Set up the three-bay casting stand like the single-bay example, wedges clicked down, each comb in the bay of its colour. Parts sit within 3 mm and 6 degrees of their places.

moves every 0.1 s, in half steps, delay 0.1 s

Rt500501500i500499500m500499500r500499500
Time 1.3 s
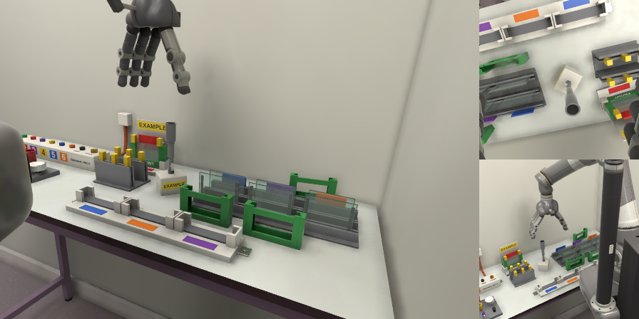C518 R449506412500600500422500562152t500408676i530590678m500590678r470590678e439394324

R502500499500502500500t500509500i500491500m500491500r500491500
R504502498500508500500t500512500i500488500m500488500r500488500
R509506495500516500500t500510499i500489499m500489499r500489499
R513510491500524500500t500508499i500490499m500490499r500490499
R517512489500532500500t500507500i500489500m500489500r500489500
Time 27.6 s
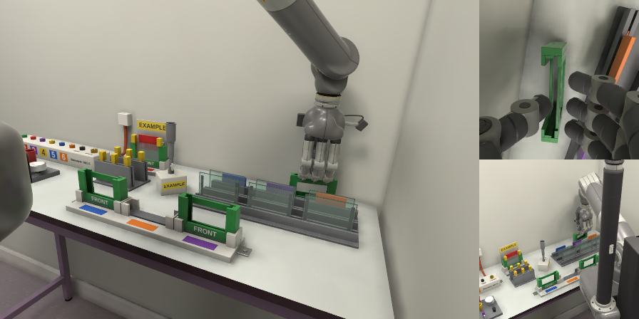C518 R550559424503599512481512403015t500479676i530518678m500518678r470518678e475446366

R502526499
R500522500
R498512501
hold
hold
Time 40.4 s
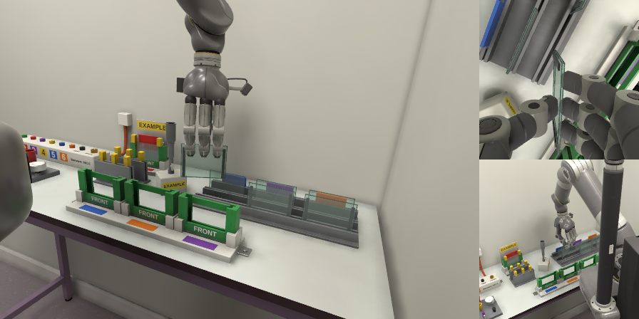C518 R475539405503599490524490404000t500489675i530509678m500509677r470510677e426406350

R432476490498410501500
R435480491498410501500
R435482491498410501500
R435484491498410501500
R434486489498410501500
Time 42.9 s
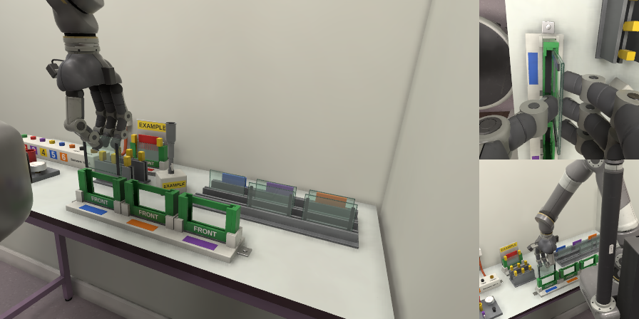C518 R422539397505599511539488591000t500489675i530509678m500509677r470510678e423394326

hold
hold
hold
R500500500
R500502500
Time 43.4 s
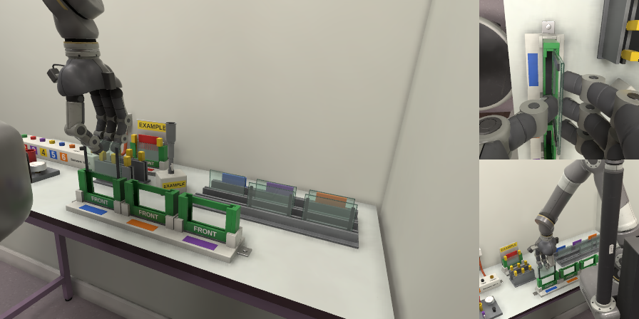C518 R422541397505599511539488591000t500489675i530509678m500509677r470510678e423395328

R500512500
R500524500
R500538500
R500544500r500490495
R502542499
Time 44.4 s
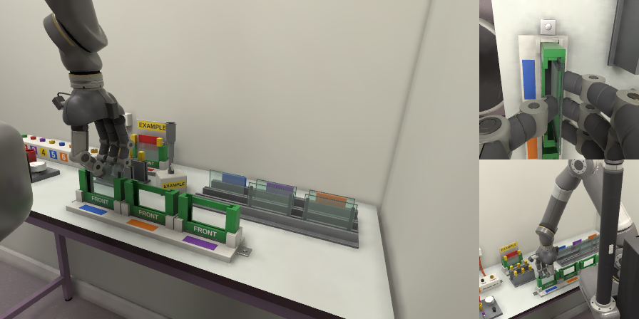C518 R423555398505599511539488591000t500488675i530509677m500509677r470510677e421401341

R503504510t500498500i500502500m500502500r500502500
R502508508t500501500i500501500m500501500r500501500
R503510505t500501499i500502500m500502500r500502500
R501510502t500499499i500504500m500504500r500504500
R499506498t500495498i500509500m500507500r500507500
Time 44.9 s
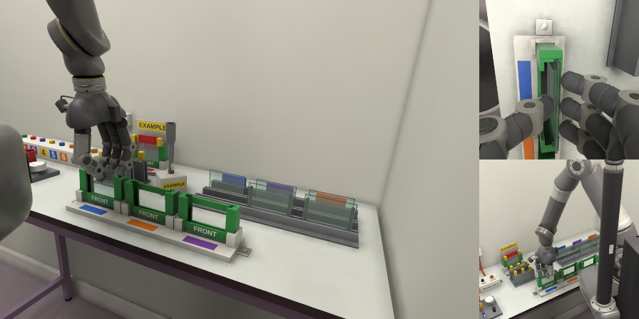C518 R423557399505599511539488591005t500483677i530511678m500511677r470512677e421402343

R497502495t500495499
R499500494t500495500m500505501r500504501
R500500496t500498501
hold
Rt500501500
R500494500
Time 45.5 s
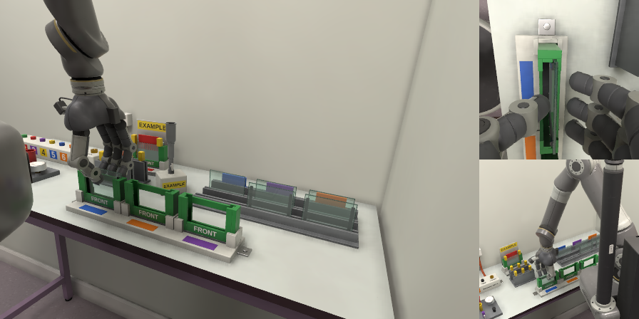C518 R423557399505599511539488591018t500478676i530519678m500519678r470519678e421402343

R500468500
R504444500500506500500t500502500i500498501m500498500r500498500
R528446497500534500500t500505498i500498500m500497499r500497499
R555462497500562500500t500502500i500498500m500498500r500498500
R567482499500578500500t500506498i500497499m500497499r500497499
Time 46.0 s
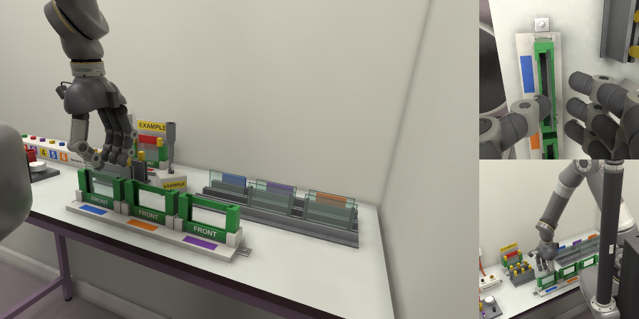C518 R426548398506599511550487586014t500480676i530518678m500517678r470518678e422398335

R572494499500586500500t500499501i500499500m500501500r500500501
R573502498498588501500t500499501m500501500r500501500
R573504498498588501500r500501500
R573504503500588500500
R572504508499588498500
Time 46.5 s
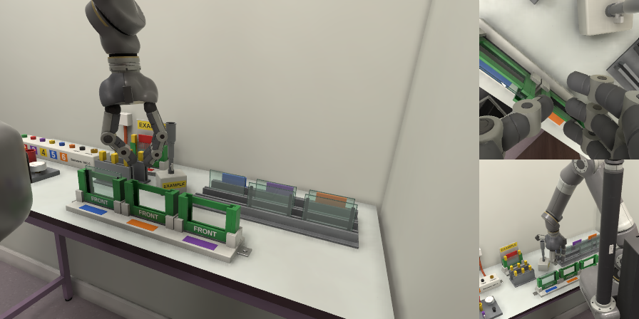C518 R445546398511599503597489523012t500481676i530517678m500517678r470517678e421399338

R570506513499586498500
R568506519499586498500
R568506523500586500500
R567506526502586499500
R566506531499586498500
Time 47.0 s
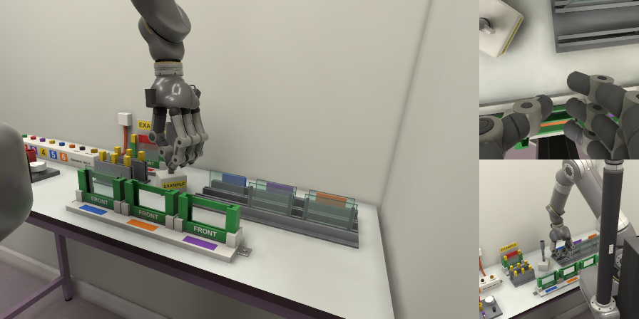C518 R465547401509599493581489443013t500481676i530517678m500517678r470517678e422406349

R562504538500586500500
R562506542502588499500
R562508542502588499500
R560512541500584500500
R556514539500578500500
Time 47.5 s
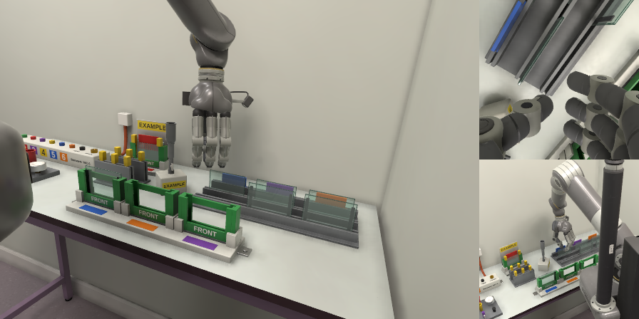C518 R484549413500599488502488401013t500481676i530517678m500517678r470517678e427424368

R544518529502558499500
R527520518502536499500
R510512506502516499500
R503504501
hold
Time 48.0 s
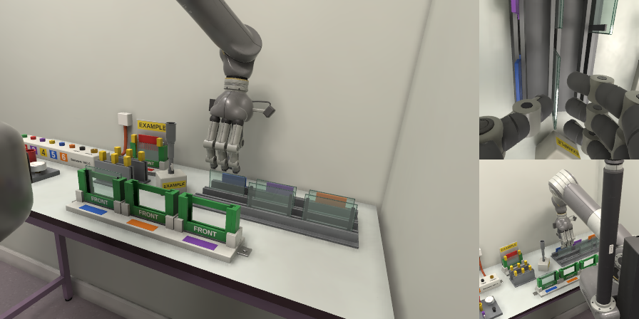C518 R492553419495599489463488408013t500481676i530517678m500517678r470517678e431432373

hold
R500510500500500500500
R499520498
R499528498
R499530498
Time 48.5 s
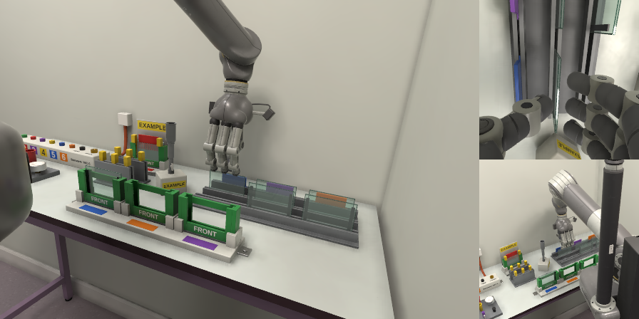C518 R492556418496599490463489408013t500481676i530517678m500517678r470517678e431433374

R500530500
R500524500
R502514499
hold
hold
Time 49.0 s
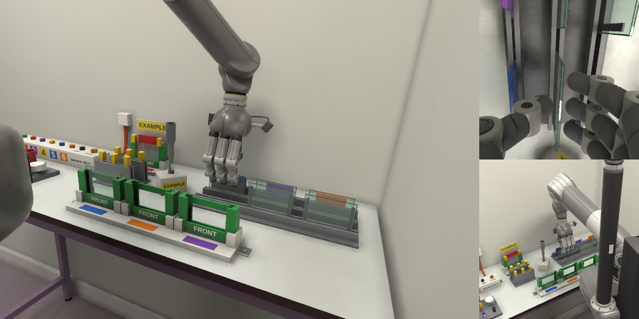C518 R492563418496599489463489408013t500481676i530517678m500517678r470517678e432436376

Rt500504500i500496500m500496500r500496500
Rt500505500i500495500r500495500
Rt500505500i500495500m500495500
Rt500505500i500495500m500495500r500495500
Rt500505500i500495500m500495500r500495500
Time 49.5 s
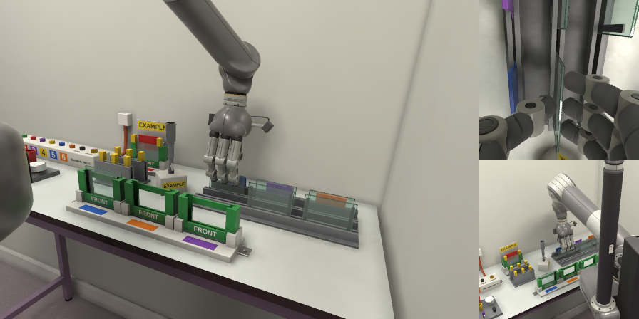C518 R492562418496599490463489408002t500486676i530511678m500512678r470512678e432436376

Rt500505500i500495500m500495500r500495500
Rt500504498i500498499m500499499r500499499
Rt500510495i500496498m500496498r500496498
Rt500516491i500493496m500493496r500493496
Rt500517491i500491496m500492496r500491496
Ri500491496m500491496r500491496
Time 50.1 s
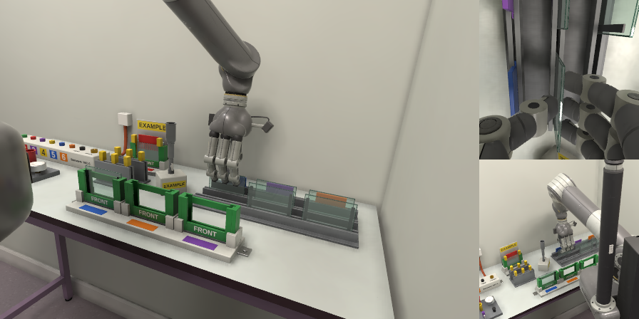C518 R492563418496599490463489408000t500489675i530510678m500510678r470510678e432436376

Rm500492497
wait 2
R500488500
R500474500
R499462498
R496454497500496500500
R484436490500478500500
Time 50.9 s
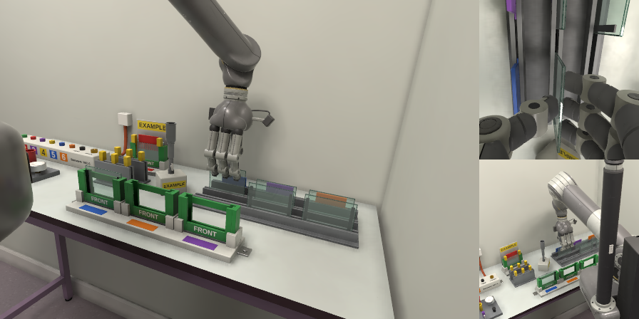C518 R492558418496599490463489408000t500489675i530510678m500510677r470510678e431433374

R467424476500456500500
R451434462500432500500
R440454454497414499500
R433470453497408499500
R432478452498406501500
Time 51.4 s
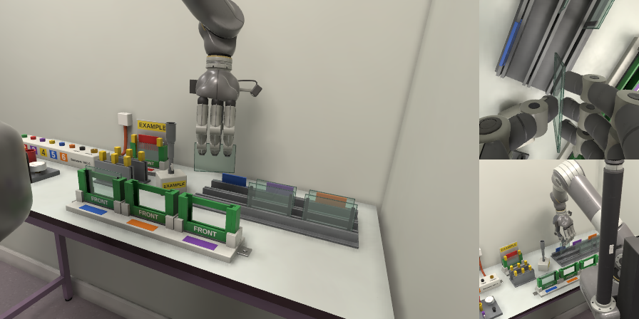C518 R481540410503599490521489403000t500489675i530510678m500510677r470510678e423412356

R431482454498408501500
R431482459498408501500
R431484466499408498500
R429484471500408500500
R427482477498408501500
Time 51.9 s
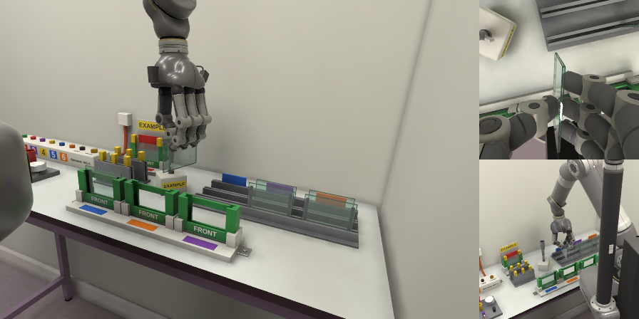C518 R461535399511599496589489456000t500489675i530510678m500510677r470510678e420398336

R427482481498408501500
R424484488498408501500
R422484493500410500500
R421486496500410500500
R420492498498408501500
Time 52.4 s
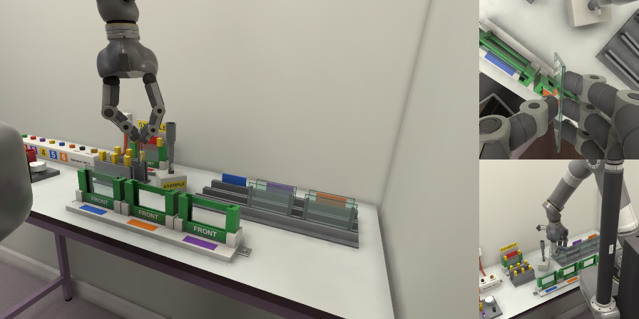C518 R440531395511599506590488542000t500489675i530510678m500510677r470510678e421392321

R423504499498410501500
R430516500500416500500
R451528501501442502500
R473536500499470503500
R490526498499488503500
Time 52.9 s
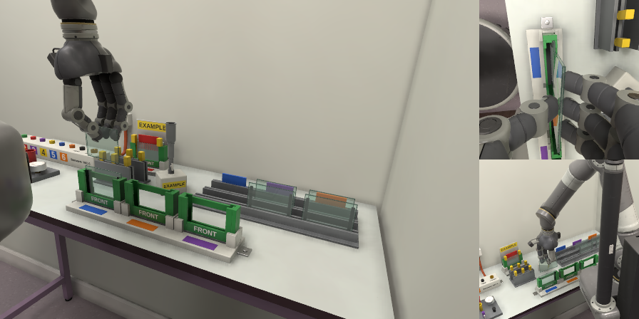C518 R423534395506599511542487590000t500489675i530510678m500510677r470510678e420392321

hold
hold
hold
R504514503502502504500
R505524502504502507500
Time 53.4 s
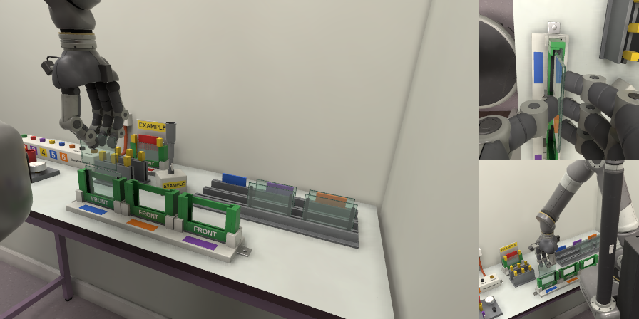C518 R422537395504599511538488592000t500489675i530510678m500510677r470510678e421393325

R504522500
R502514499
R501508497
R502504499
R500506500498500496500
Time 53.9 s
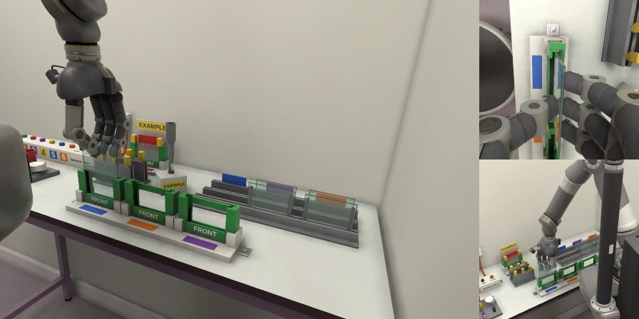C518 R422542395501599513539488591000t500489675i530510678m500510677r470510678e421394327

R496512502498500492500
hold
R498502501
hold
hold
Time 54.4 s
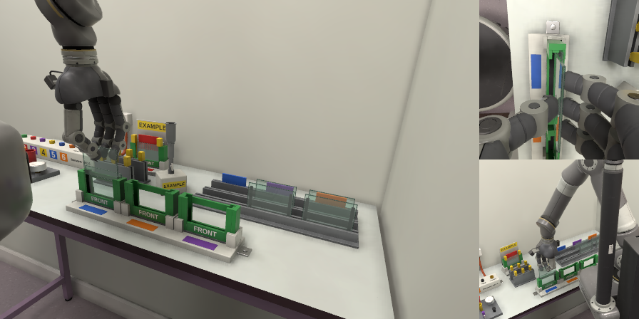C518 R422544396505599512538487592000t500489675i530509678m500510677r470510678e419395329

R498516501499498498500
R501530502
R503530505
R504524507t500515493i500490496
R505516509
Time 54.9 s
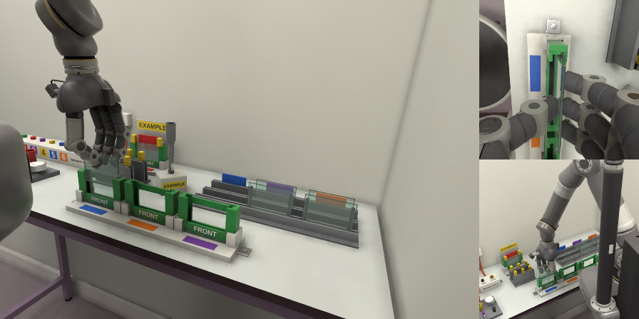C518 R422549396505599511537488592000t500489675i530510678m500510677r470510678e418397334

R504508512t500512495i500493497m500494498r500493497
R503504510t500504498i500497499m500498499r500498499
R504502507t500499500i500501500m500501500r500501500
R504504507t500498500i500502500m500502500r500502500
R504508507t500501500i500500499m500500499r500500499
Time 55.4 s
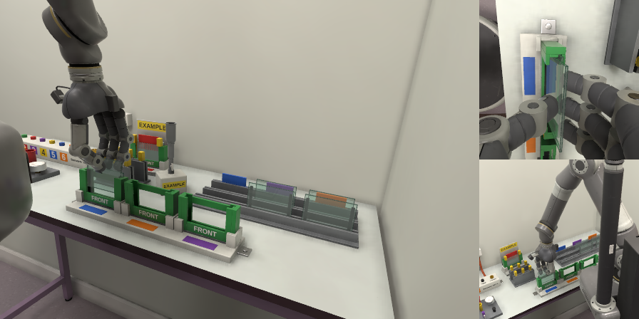C518 R423551398505599511537488592001t500487676i530511678m500511678r470511678e418399338

R503512505t500500499i500501500m500501500r500501500
R503518505t500498499i500504500m500504500r500504500
R502524504t500494499i500508500m500507500r500507500
R502526504t500494499i500507500m500506500r500507500
R501526502t500495500m500504501
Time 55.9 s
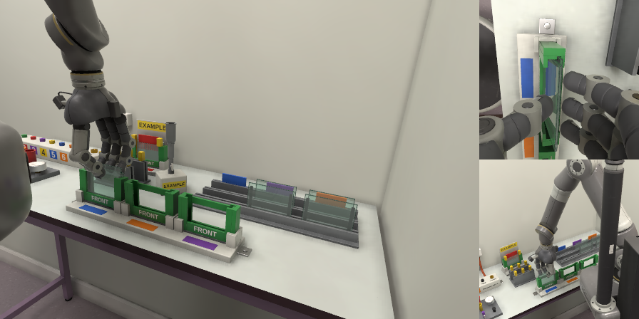C518 R423556399505599511537488592013t500480676i530516678m500516677r470516677e418402342

R499522498t500495500i500504501m500504501r500504501
R499512494
R497502490t500499500i500502500
Rt500501500
Rt500502500m500501500
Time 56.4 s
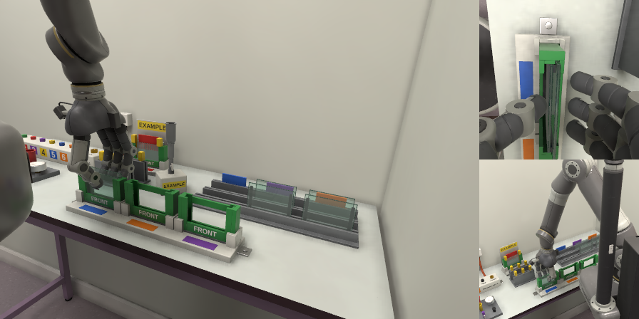C518 R423559398505599512537487592022t500475676i530521678m500520678r470520678e417403344

hold
hold
hold
hold
R500486500
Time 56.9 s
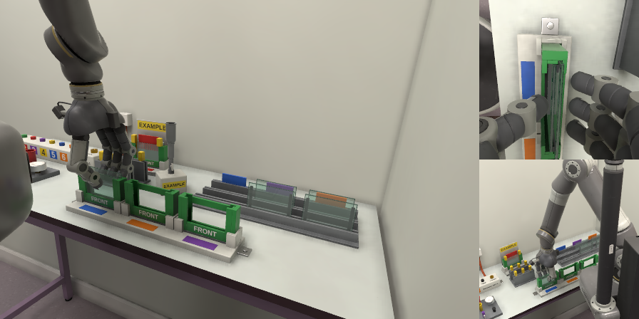C518 R423559398505599512537487592021t500476676i530521678m500521678r470520678e417403344

R500472500
R500454500
R506442499498506501500t500504500i500496500m500496500r500497500
R535450498498536501500t500502499i500499499m500498499r500498499
R569468498500566500500t500507498i500496499m500495499r500495499
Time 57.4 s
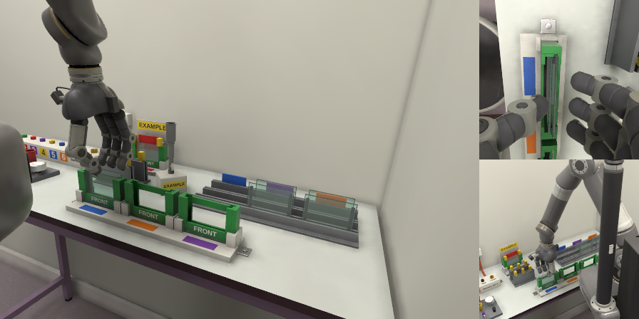C518 R424548398505599511542488590018t500478676i530519678m500519678r470519678e419397334

R585484499500580500500t500501500i500499500m500499500r500499500
R592492500500586500500t500506498i500497499m500496499r500497499
R592498500500588500500t500500501i500499500m500500501r500500501
R591500498499588498500t500503500i500499500m500498500r500498500
R591500498499588498500t500498501i500500501m500501500r500501500
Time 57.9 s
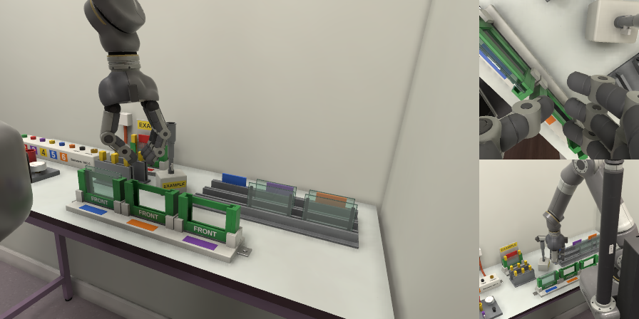C518 R446545397510599505591489540010t500482674i530517677m500516678r470516677e420398336

R591502498500588500500m500501500r500501500
R593504497500586500500t500498501
R594504499499586498500
R594504499499586498500
R594504499500586500500
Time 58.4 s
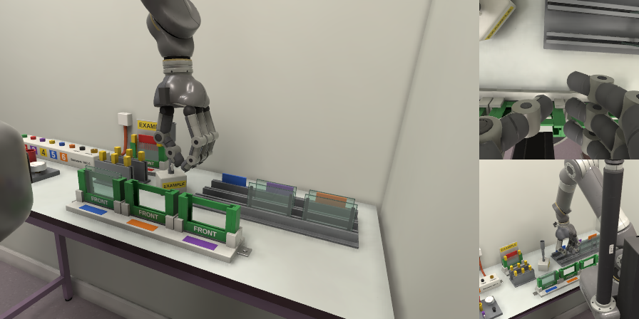C518 R474546396510599494586489450013t500481676i530517678m500517678r470517678e423407350

R593504497502588499500
R593506497501588497500
R593508497499586498500
R593510497500586500500
R591510498502584499500
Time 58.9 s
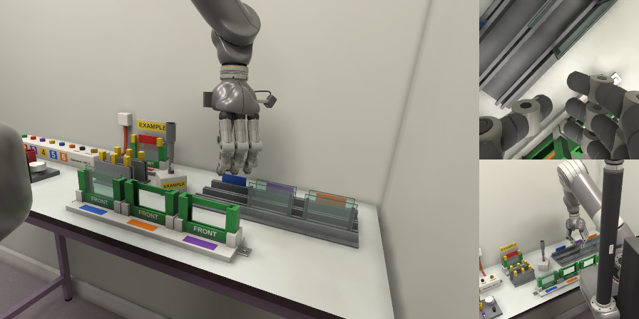C518 R500547395502599488519488403013t500480676i530517678m500517678r470517678e433420364

R584512497502578499500
R563516497500558500500
R541516497500538500500
R518510500501518497500
R504502500
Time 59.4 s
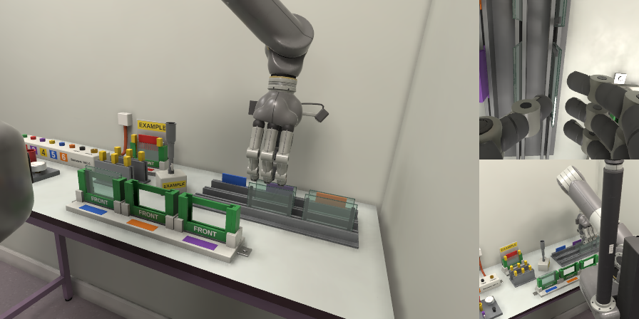C518 R517551395495599489465488407013t500480676i530517678m500517678r470517678e442431371

hold
hold
R499510498
R498520496501500502500
R498528496
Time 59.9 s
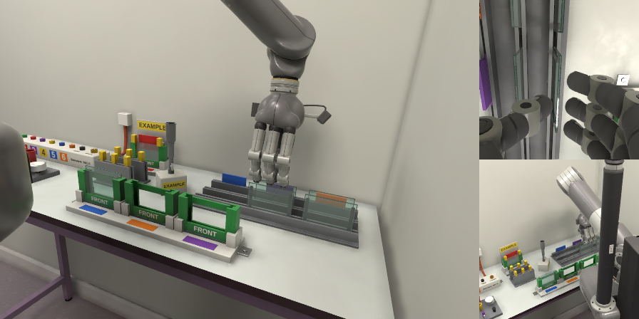C518 R518553395496599489463489408013t500480676i530517678m500517678r470517678e443432372

R501530497
R500530500
R500524500
R500514500
hold
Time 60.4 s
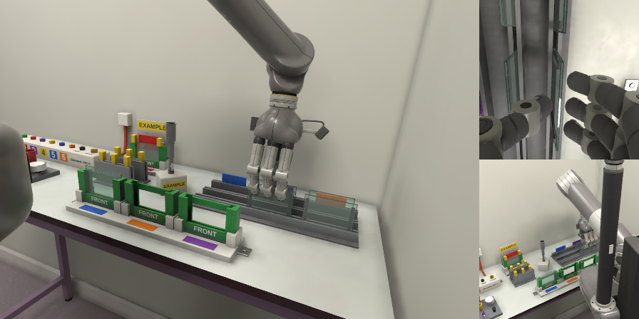C518 R518560394495599490463488408013t500480676i530517678m500517678r470517678e445436374

hold
Rt500504500i500496500m500496500r500496500
Rt500505500i500495500m500495500
Rt500505500i500495500m500495500r500495500
Rt500505500i500495500m500495500r500495500
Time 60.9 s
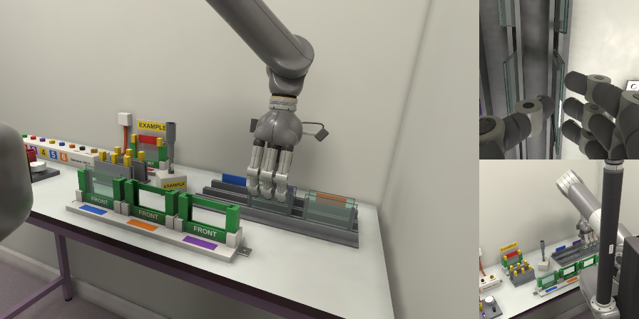C518 R518560394495599490463489408006t500484676i530513678m500513678r470514678e445436374

Rt500505500i500495500m500495500r500495500
Rt500505500i500495500m500495500r500495500
Rt500504498i500498499m500498499r500499499
Rt500511494i500495497m500495497r500495497
Rt500518490i500491495m500491495r500491495
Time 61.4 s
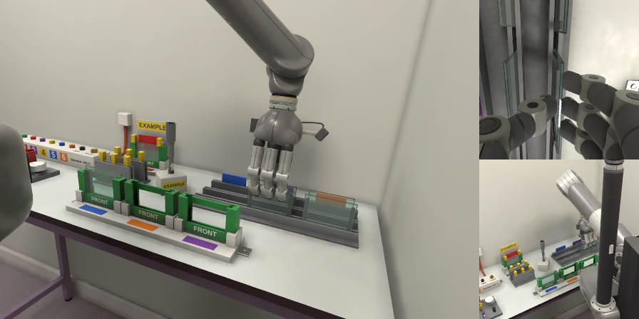C518 R518560394495599490463489408000t500487676i530509678m500510678r470510678e445436374

Rt500519490r500490496
Rt500519491i500490496m500490496
hold
Rr500490496
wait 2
R500488500
R500474500
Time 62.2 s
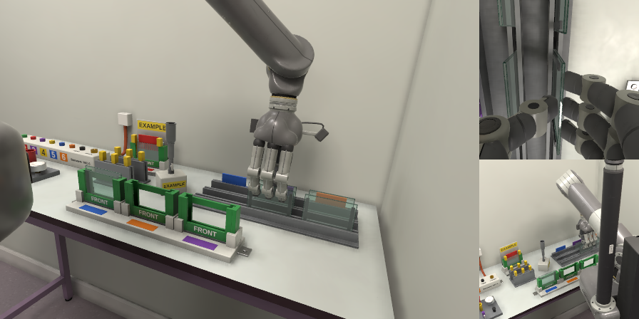C518 R518560394495599490463489408000t500489675i530509678m500509678r470509677e444435373

R500462500
R496456500500494500500
R478450505500470500500
R455450510500444500500
R439456513500424500500
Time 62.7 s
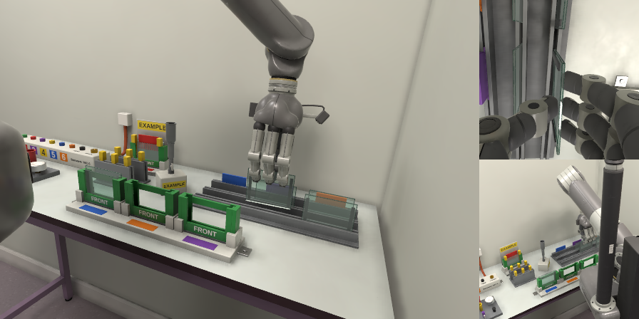C518 R514548395497599490478489403000t500489675i530509678m500509678r470509677e439425368

R433466514500414500500
R433474514499410498500
R432478512497410499500
R430478509498410501500
R432478504500410500500
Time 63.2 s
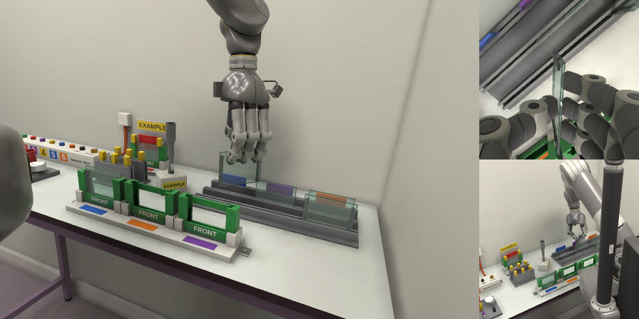C518 R498541398506599490551489415000t500489675i530509678m500509678r470509677e430413358

R436478497500410500500
R436478493498410501500
R436478486499412503500
R438478480499412503500
R439478473500410500500
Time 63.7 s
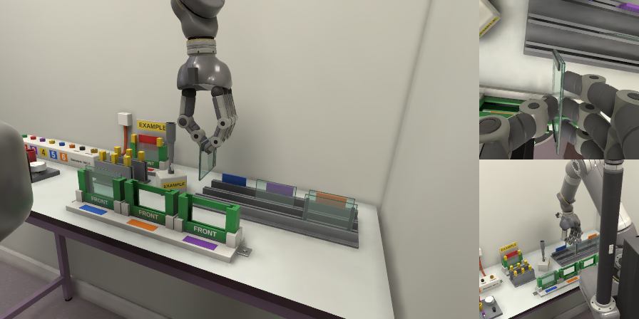C518 R478534397511599499599489493000t500489675i530509678m500509678r470509677e427398336

R440478470500410500500
R441482468498410501500
R441486465498412501500
R441498465501412502500
R447512467501418502500
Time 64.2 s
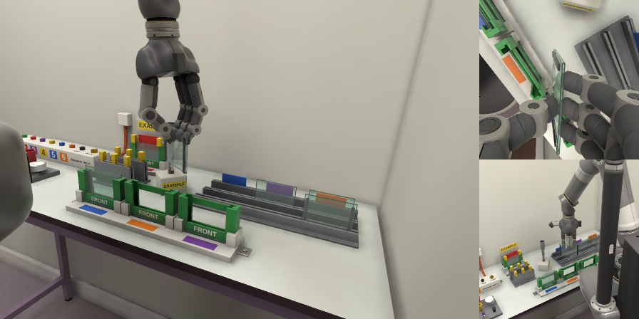C518 R461530389509599509569488571000t500489675i530509678m500509678r470509677e429391317

R464526478498444501500
R481534490498470501500
R493526495
hold
R501498497501500502500
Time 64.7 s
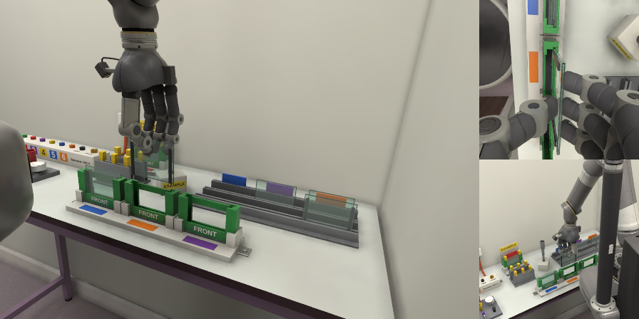C518 R454536384505599511538488592000t500489675i530509678m500509678r470509677e429391318

R500498500
R501500502500500500500
hold
hold
hold
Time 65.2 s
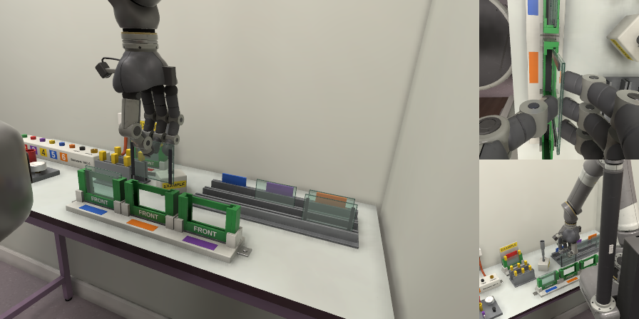C518 R454536384504599511538488592000t500489675i530509678m500509678r470509677e429391318

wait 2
R500510500
R500520500499500498500
R500522500
R500518500
hold
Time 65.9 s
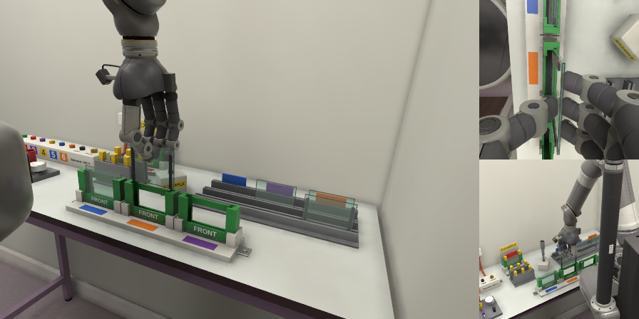C518 R454539385505599511538488592000t500489675i530509678m500509678r470509677e429392321

R500502500
hold
hold
R500512500
R500526500
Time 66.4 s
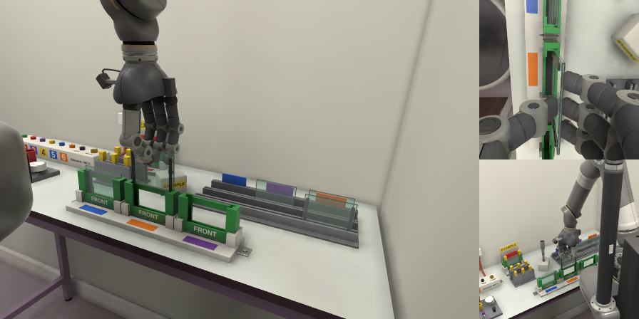C518 R454541385505599511538488592000t500489675i530509678m500509678r470509677e429392322

R500538500
R500544500
R501542497
R500536500
R502526504
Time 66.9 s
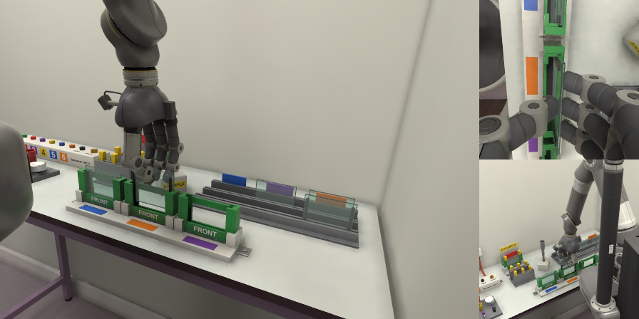C518 R454553385505599511538488592000t500489675i530509678m500509678r470509677e432397334

R504516507t500514494i500492497m500492497r500493497
R502508508t500505498i500497499m500497499r500497499
R503504510t500499500i500501500m500501500r500501500e496504509
R504506507t500498500i500502500m500502500r500502500e497506511
R504508507t500501500i500501500m500501500r500501500
